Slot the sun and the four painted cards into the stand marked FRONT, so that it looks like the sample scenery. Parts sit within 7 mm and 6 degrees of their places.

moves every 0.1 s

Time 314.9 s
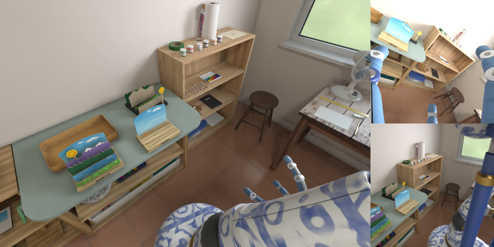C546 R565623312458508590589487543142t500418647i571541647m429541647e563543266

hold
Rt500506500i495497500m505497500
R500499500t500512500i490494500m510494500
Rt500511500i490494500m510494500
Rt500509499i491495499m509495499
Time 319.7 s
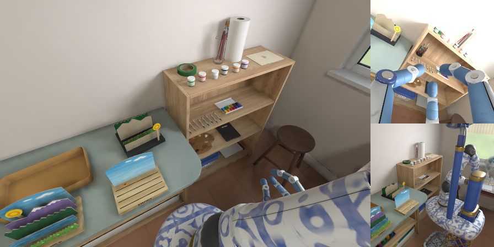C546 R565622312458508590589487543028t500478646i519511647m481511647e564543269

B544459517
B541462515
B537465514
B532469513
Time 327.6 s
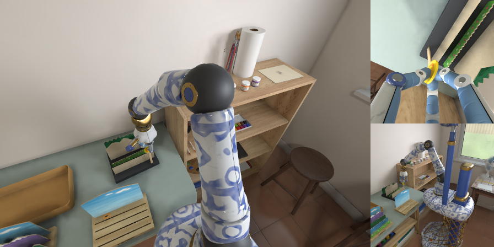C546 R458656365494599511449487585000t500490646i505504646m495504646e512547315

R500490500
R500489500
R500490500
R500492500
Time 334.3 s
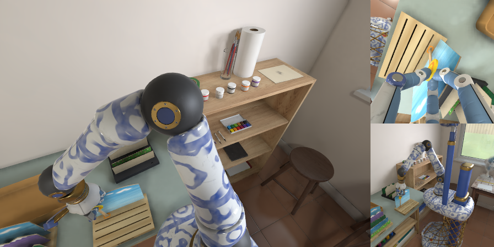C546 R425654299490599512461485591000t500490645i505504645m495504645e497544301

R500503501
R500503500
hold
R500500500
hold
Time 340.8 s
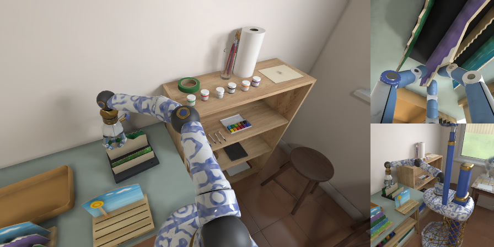C546 R415664373485598492552501415018t500483646i515509647m485508647e501599350

Rt500505500i496498500m505498500
R500500500t500505500i496498500m505498500
R500500500t500505500i496498500m505497500e500504501
Rt500505500i496497500m505497500
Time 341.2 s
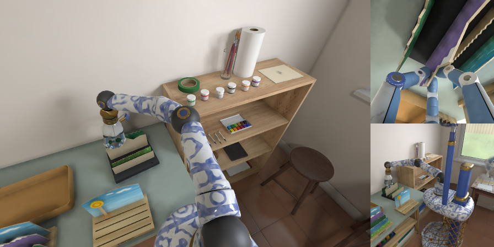C546 R415663373485598492552501415007t500489647i511507647m490506647e501600350

Rt500501500i495497500m505497500
Rt500499500i495497500m500499500
Ri494496499m499500499
Rt500507497i493496496m508494495
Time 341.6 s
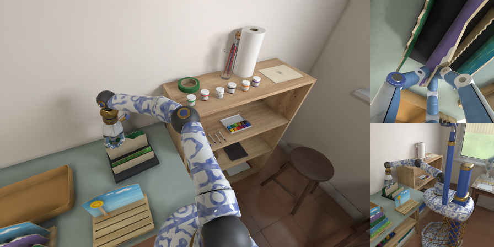C546 R415663373485598492552501415005t500488647i507505648m492505647e501600350

Rt500519490i480488484m523487484
Rt500528481i470482471m533481471
R500499500t500530479i468481467m534480467
R500493500
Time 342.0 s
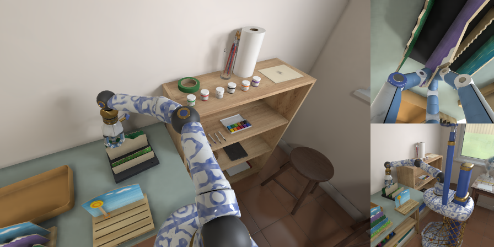C546 R415663373485598492552501415000t500491646i505504646m495504645e501600350

R501485500t500528480
R501480500500501500500
R500478499500504499500
R499472496499513498500
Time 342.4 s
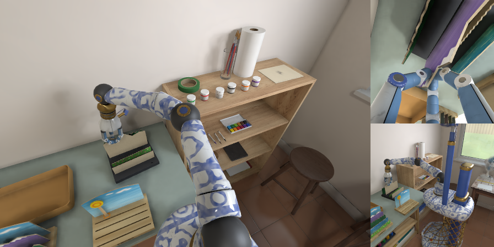C546 R415654373485599493548501412000t500491646i505504646m495504645e501596349

R499466492498522497500
R502466490498528496500e498479493
R503468489498531496500
R505471488498531496500
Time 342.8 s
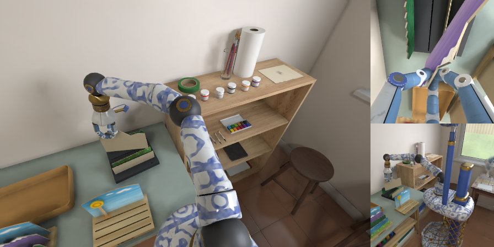C546 R416641369487599495507496400000t500491646i505504646m495504645e501587346

R506472487498532496500
R509474486499533497500
R511475485499533497500e510477490
R514477483499532497500e512478490
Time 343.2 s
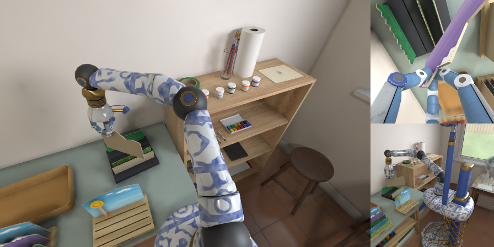C546 R420630362490600499460495409000t500491646i505504646m495504645e504576342

R516479481498532497500
R520481477499532498500
R523484474499532498500
R526487469499532498500
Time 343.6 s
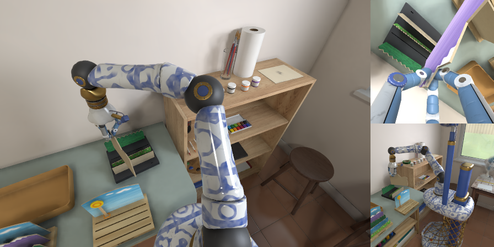C546 R430623352493600502422496438000t500491646i505504646m495504645e512564335

R529489465499532499500e527469474
R533490461500532499500e530468468
R536492458500531499500
R538495455500532499500
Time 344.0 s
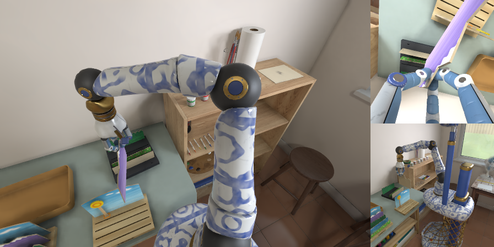C546 R445620335496600506402497481000t500491646i505504646m495504645e525549320

R539498454500533500500e529470446
R535503457500532500500e525479452
R530509462500532500500e520487462
R519516468500532500500e509491471
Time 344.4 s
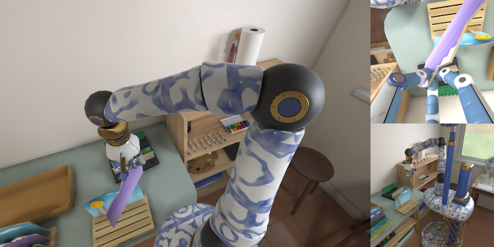C546 R459624319499600509405497530000t500491646i505504646m495504645e536539299

R509522474500532500500e496492475
R498527480501531501500e479490473
R491532483501531501500e463489465
R483538485501531501500e440491446
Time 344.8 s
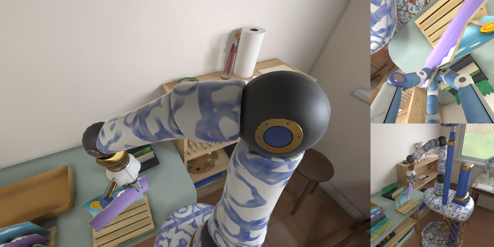C546 R459637310503599511429495570000t500491646i505504646m495504645e528535286

R478540488502530502500e424500430
R476538494503526503500e426511437
R479536499503520503500e439518461
R486527503501511502500
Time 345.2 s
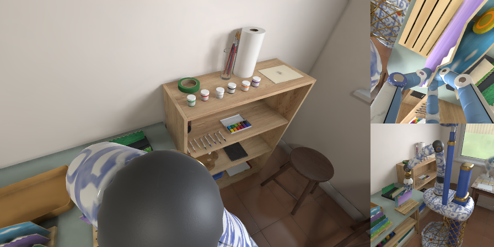C546 R451654308506599514458490590000t500491646i505504646m495504645e498538261

R492518504500504502500
R496510503
R498504501500500501500
R499501500
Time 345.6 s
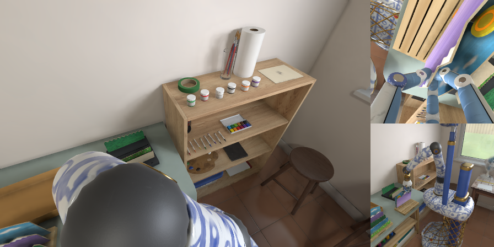C546 R449658309505599513460490591000t500491646i505504646m495504645e491541259

hold
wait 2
R501502500
R503504499
R504504499
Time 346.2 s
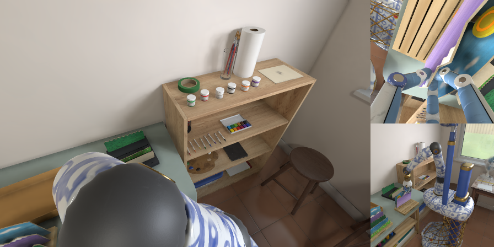C546 R449659309505599513460490591000t500491646i505504646m495504645e491541259

R503504498
R503504498
R503504499
R503504500
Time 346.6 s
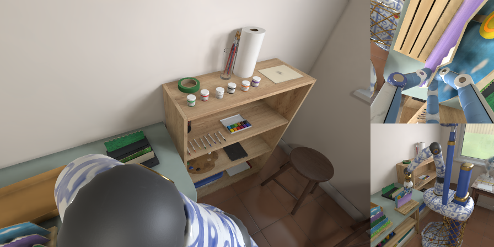C546 R451660308505599513460490591000t500491646i505504646m495504645e490542259

R503504501
R502504502
R502504502
R502503502
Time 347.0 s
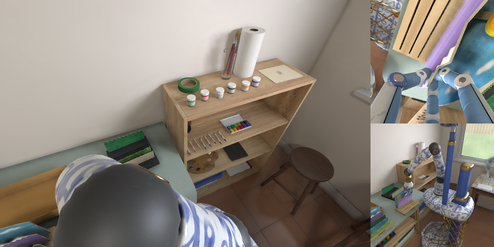C546 R452662309505599513460490591000t500491646i505504646m495504645e489542259

R502503501
R501504501
R498504501500501498500
R496504501501501497500
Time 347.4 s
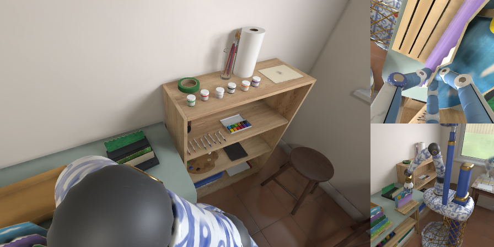C546 R452664309506599513460490591000t500491646i505504646m495504645e486543259

R496503500
R497502500501500498500
R498501501
hold
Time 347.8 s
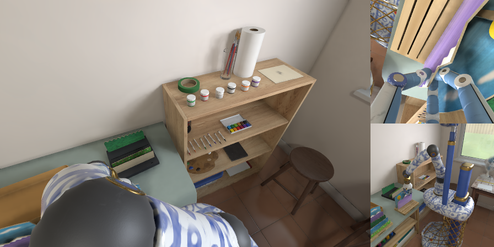C546 R451665310509598515460490591000t500491646i505504646m495504645e483545258

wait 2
R500500500i469481469m532480468
Rt500520487i477486479m524485479
Rt500504496i494496494m506496494
Rt500493500i508504500m491504500
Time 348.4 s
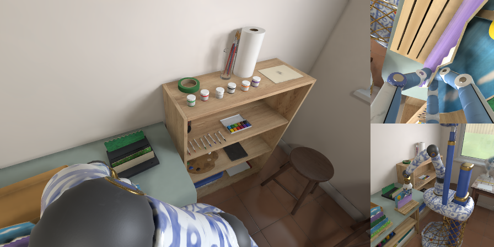C546 R451665310509598515460490591000t500490646i506504645m495504645e483545258

Rt500492501i510505501m490505501
Rt500492501
Rt500496501
hold
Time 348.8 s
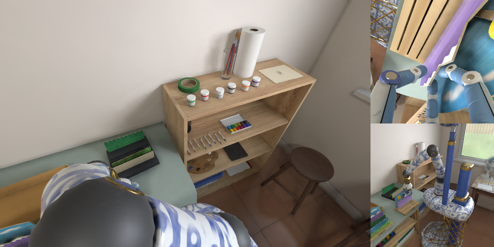C546 R451665310509598515460490591017t500482646i514508646m486508646e483545258

R500498500t500501500
R500491499
R499483498
R498477498
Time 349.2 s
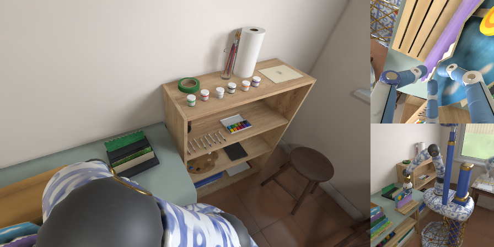C546 R450661309509598515460490591019t500482647i516509647m485509646e486544257

R497473499499499500500
R495469504499498501500e522489509
R491468512499497503500t500497500i502501500m497501500
R485474524498496503500t500495500i504502500m495502500
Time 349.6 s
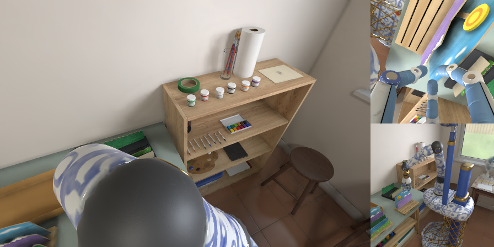C546 R447649311506599514458490590020t500482646i516509646m485509646e495539260

R480481536498496503500
R477489543499497503500
R477495546500497503500
R478498547500497503500e469516524
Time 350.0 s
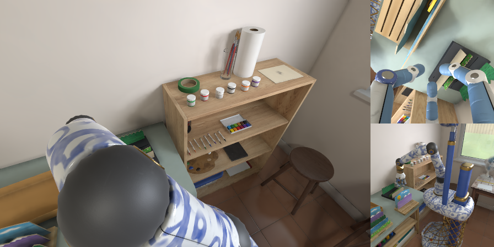C546 R437643328502599511453491588028t500478647i519511647m481511646e484544266

R478500548500498503500e471517529
R478502549500498503500e468522528
R478503548500498502500e468527527
R477505547500498502500e468532528
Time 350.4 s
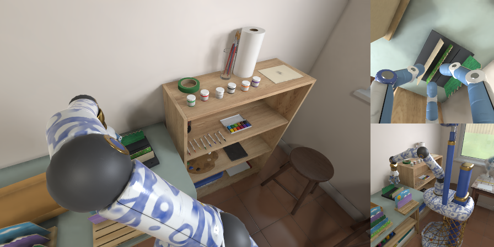C546 R427644348499600509451491587029t500478647i519511647m480511646e470554278

R477507546e472533530
R477508546501499502500e475536533
R476510546501498502500e479540537
R476512546e483544540
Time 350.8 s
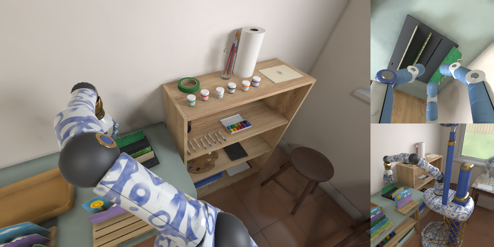C546 R417648368497600509450491586029t500478647i519511647m480511646e459570293

R477514544501499502500e489545543
R480516537e496541541
R484518528500499502500
R490518517
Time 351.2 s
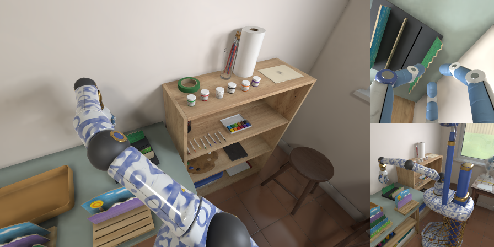C546 R408654384496600508448491585029t500478647i519511647m480511646e457588311

R495517508
R497510501
R499503500
hold
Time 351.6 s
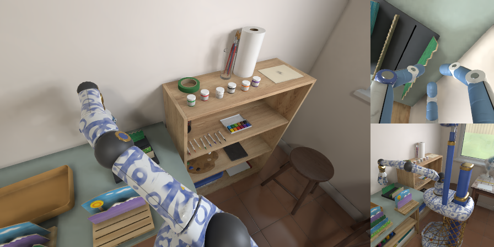C546 R407659386495600508448490585029t500478647i519511647m480511646e457592314

hold
R503507501
R506515502500501501500
R506520502
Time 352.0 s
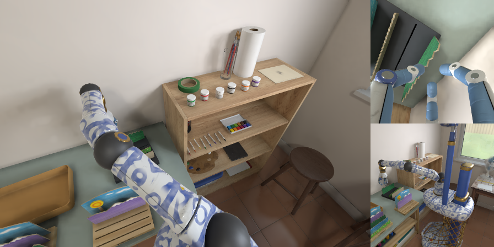C546 R408662386494599508449490585029t500478647i519511647m480511646e456592313

R505520502500501501500
R503519501
R501518500t500503500i498499500m502499500
R500515499t500505500i496498500m504498500
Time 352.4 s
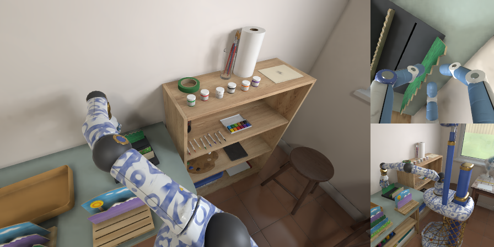C546 R410671387493599508450489586028t500478647i519511647m481511646e455594313

R500512499
R501507499t500505500i496498500m504498500
Rt500505500i496497500m504498500
Rt500505500i496497500m504498500
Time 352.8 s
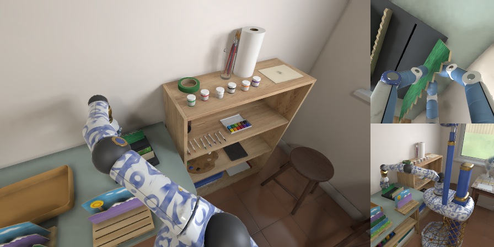C546 R410674386494599509450489586017t500484647i515509647m485509646e454595312

Rt500505500i496497500m504498500
Rt500505500i495498500m504498500
R500500500t500505500i495498500m504498500
Rt500501500i495497500m504497500
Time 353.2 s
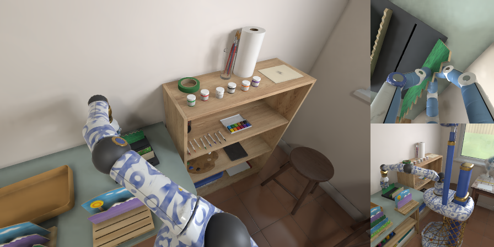C546 R410674386493599509450489586008t500489647i510507647m489507647e454595312

Rt500499500i495496500m504497500
Ri494496499m505497499
Rm505496500
Rt500508497i492494495m507495496
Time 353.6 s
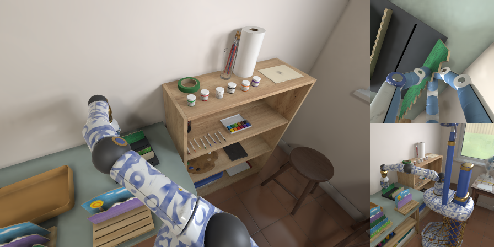C546 R410674386493599509450489586004t500488647i507505648m492505647e454595312

Rt500519489i479487483m520488484
R500499500t500528481i468481469m531482470
R500492500t500530479i466480465m533481467
R501485500
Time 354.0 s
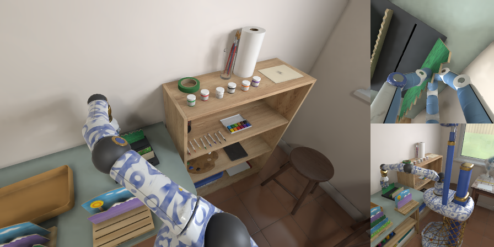C546 R410672386493599509450489586000t500491646i505504646m495504646e454595312

R501481499
R502478495
R504475483
R507472470
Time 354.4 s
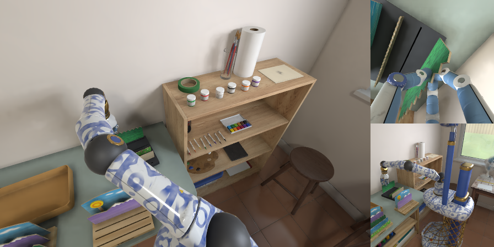C546 R411663382493599509450489586000t500491646i504504646m495504646e455588308

R509472461500501499500
R510473456e503462456
R510475453e507463456
R510477453e510468458
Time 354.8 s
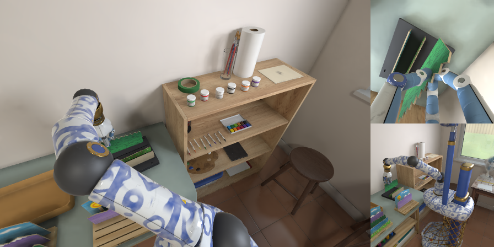C546 R416651363493599510451488586000t500491646i504504646m495504646e456572289

R510477453499501498500e512472458
R509477453499502498500e515475461
R508476454
R508475454499502498500
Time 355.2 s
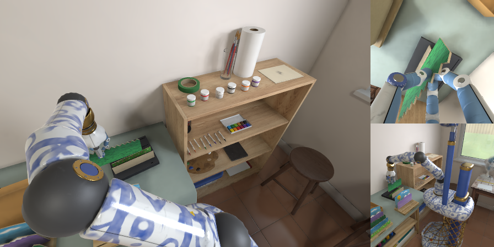C546 R420641343495599510452489587000t500491646i504504646m495504646e463560272

R507475454500502497500
R506476454500502497500
R507477454499503497500
R507479454499503497500
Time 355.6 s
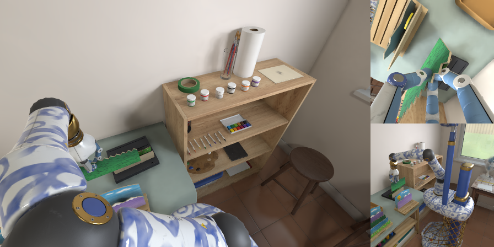C546 R423630324498599510455490589000t500491646i504504646m495504646e473552257

R508485452500503497500
R510493450500503497500
R512506452500503497500
R511519458500502497500e517498476
